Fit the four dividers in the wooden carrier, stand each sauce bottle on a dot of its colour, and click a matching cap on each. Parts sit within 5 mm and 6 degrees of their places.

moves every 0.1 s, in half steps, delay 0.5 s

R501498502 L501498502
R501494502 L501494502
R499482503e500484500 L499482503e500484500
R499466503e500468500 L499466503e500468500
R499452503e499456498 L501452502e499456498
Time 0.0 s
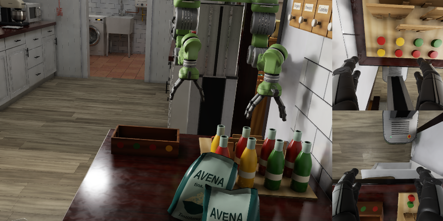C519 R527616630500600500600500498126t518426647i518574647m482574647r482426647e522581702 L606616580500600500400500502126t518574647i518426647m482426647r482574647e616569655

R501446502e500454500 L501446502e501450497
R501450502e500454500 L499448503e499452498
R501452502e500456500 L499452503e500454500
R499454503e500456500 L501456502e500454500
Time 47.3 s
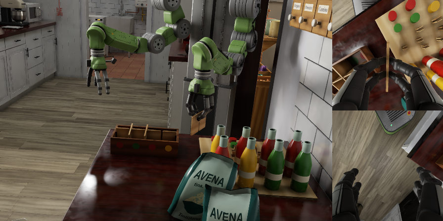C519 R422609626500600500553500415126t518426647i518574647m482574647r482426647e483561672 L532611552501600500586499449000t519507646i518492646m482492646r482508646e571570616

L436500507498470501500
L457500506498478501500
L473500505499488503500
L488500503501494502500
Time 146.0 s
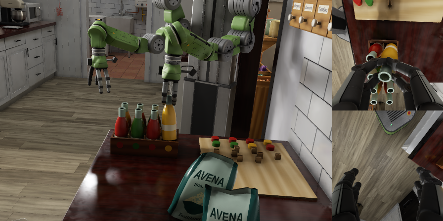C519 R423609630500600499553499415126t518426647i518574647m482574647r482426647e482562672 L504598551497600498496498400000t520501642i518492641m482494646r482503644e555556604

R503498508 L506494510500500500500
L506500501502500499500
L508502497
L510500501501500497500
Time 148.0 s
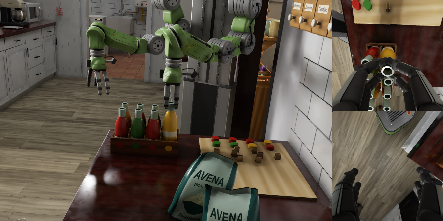C519 R422610626500600500553500415126t518426647i518574647m482574647r482426647e483563672 L506600548500600500496500400000t519503644i518494644m482495646r482504645e556556605

L501516502500500500500
hold
L504506502
hold
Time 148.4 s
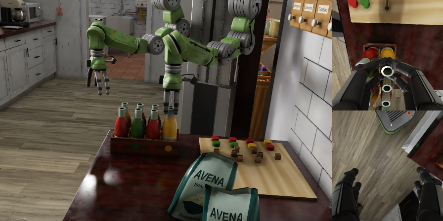C519 R422610626500600500553500415126t518426647i518574647m482574647r482426647e483563672 L506606547501600500496500400000t519503644i518494644m482495646r482504645e556559604

hold
L501508502t499474481m500543465
L502510503t499485490i500528482m500530479r500472480
Lt499508500i500500498m500501496r500501497
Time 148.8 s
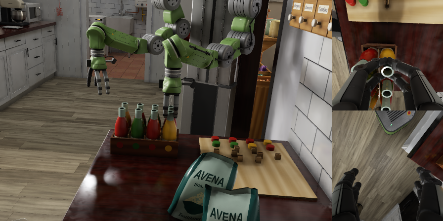C519 R422610627500600500553500415126t518426647i518574647m482574647r482426647e483563672 L506609547500600499496500400000t519503644i518494644m482495645r482504645e556560605

Lt500524503i500478503m500478501r500523502
L504496502t500524503i500475504m500475502r500525502
L503478501t500517502i500475504m500477503
L503454501i500489501m500489501
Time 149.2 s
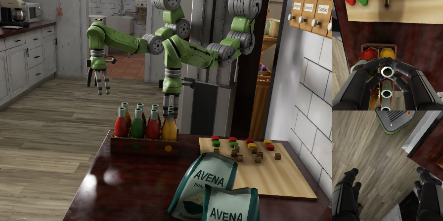C519 R422610626500600500553500415126t518426647i518574647m482574647r482426647e482563672 L506609547500600499496499400000t519503644i518494644m482495646r482504645e556560604

L505440504500498500500i500497500m500497500
L515444505500494500500
L527460505500488500500
L542482507500480500500
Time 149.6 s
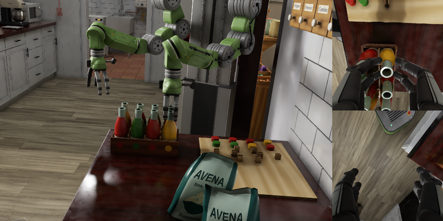C519 R422610626500600500553500415126t518426647i518574647m482574647r482426647e483563672 L506609547501600500496500400034t519527647i518476647m482476646r482524646e556560605

L554498506500472500500
L564508507502468499500
L567512510502464499500
L567518510500464500500
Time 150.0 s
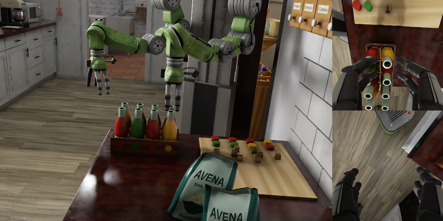C519 R422610626500600500553500415126t518426647i518574647m482574647r482426647e483563672 L508598547500600499499499400044t519530647i518470647m482470647r482530647e556555604

L565524509500464500500
L563530510500464500500
L560534509500462500500
L559538508502462499500
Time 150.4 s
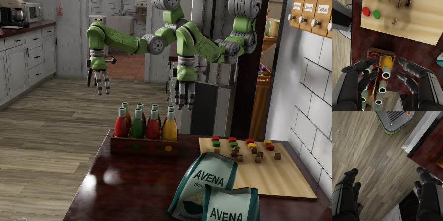C519 R422610626500600500553500415126t518426647i518574647m482574647r482426647e483563672 L520598548500600500520500402044t519530647i518470647m482470647r482530647e562557608

L556542507501464497500e525520525
Re500498500 L556544507499464498500e523524526
L556546510500464500500
L556546510500464500500
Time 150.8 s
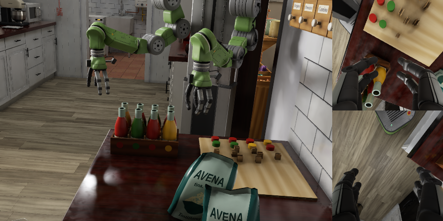C519 R422610626500600500553500415126t518426647i518574647m482574647r482426647e483563672 L533604550500600500545500411044t519530647i518470647m482470647r482530647e570562614

L555546508499464498500
L555548508500464500500
L554546506500464500500
L554546506500464500500
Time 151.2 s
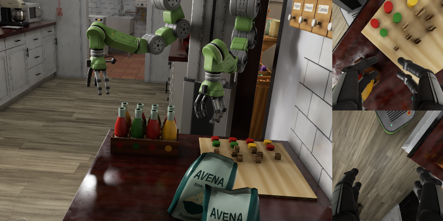C519 R422610626500600500553500415126t518426647i518574647m482574647r482426647e483562672 L545613551500600500568500427044t519530647i518470647m482470647r482530647e575568619

L552544508499464498500
L548538508499468498500
L540532508499474498500
L529522505500482500500
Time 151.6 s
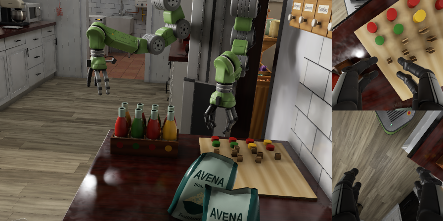C519 R422610626500600500553500415126t518426647i518574647m482574647r482426647e483562672 L556623553500600500585500447044t519530647i518470647m482470647r482530647e579574624

L518514503500488500500
L508506502
hold
hold
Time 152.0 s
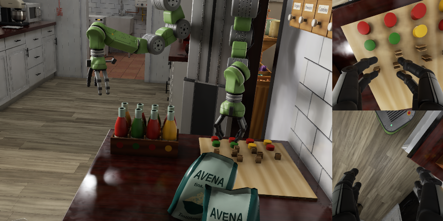C519 R422610626500600500553500415126t518426647i518574647m482574647r482426647e483562672 L567632554500600500595500470044t519530647i518470647m482470647r482530647e581578629

hold
hold
hold
L498500501
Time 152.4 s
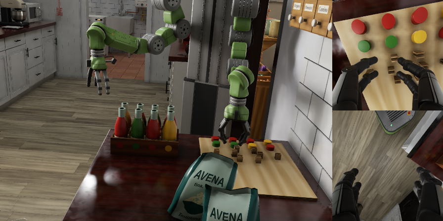C519 R422610626500600500553500415126t518426647i518574647m482574647r482426647e482562672 L570635554500600500597500477044t519530647i518470647m482470647r482530647e582580630

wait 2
L501498502
hold
B499497502
B498487509
B497473518
B497461527
B496452534
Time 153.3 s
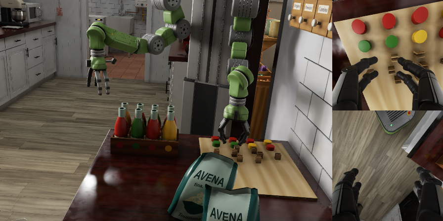C519 R422610626500600500553500415126t518426647i518574647m482574647r482426647e482562672 L570635554500600500597500477044t519530647i518470647m482470647r482530647e582580630

B496447537
B496446537
B497451535
B497459530
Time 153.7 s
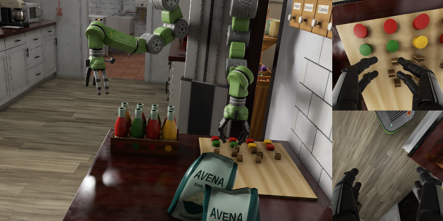C519 R420609625499600500556501417126t518426647i518574647m482574647r482426647e478562674 L569635559500600501598500481044t519530647i518470647m482470647r482530647e579580634

B497470522
B498484512
hold
hold
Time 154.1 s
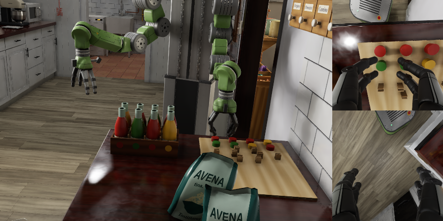C519 R404610625500600500565500424126t518426647i518574647m482574647r482426647e460562678 L561634574501600500600499491044t519530647i518470647m482470647r482530647e565580649

hold
hold
hold
hold
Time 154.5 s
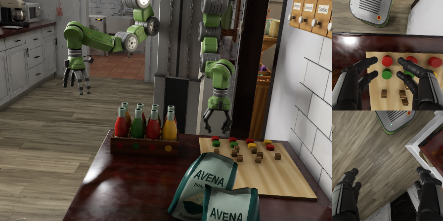C519 R398610622500600500569500428126t518426647i518574647m482574647r482426647e449562679 L557634581501600500600499497044t519530647i518470647m482470647r482530647e555580657

L494508501t500495500i500506500m500505500r500495500
L494522499
L497536499t500495500i500506500m500505500r500495500
L498542501498502501500t500495500i500506500m500505500r500495500
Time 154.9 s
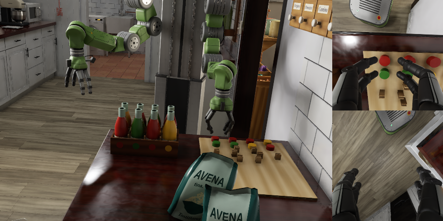C519 R400609622500600500569500428126t518426647i518574647m482574647r482426647e450562679 L559635580500600500600500497044t519530647i518470647m482470647r482530647e556580657

L500536500t500495500i500506500m500505500r500495500
L500526500t500495500i500506500m500505500r500495500
L499514503t500495500i500506500m500505500r500495500
L499504503500500500500t500495500i500506500m500505500r500495500
